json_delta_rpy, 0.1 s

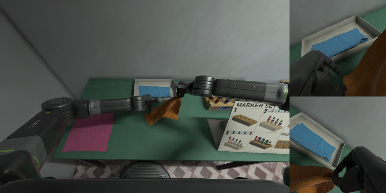R 459 -191 178, 1 7 -100, 100 -1 1, 0, tips 13 40 123, 16 53 124, 7 45 63, -10 43 56, -22 42 51. L 463 -43 64, -2 -32 -95, -100 0 2, 14, tips 15 -26 125, 15 -67 126, 6 -43 74, -10 -40 66, -22 -39 59. Base. Head 0 52. Camera 67 -1 677, 62 0 -79, 0 -100 0

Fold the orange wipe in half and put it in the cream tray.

{"left": {"position": {"x": 2.9, "y": -2.6, "z": -1.9}, "rotation": {"roll": 0.3, "pitch": 1.7, "yaw": 0.0}}}
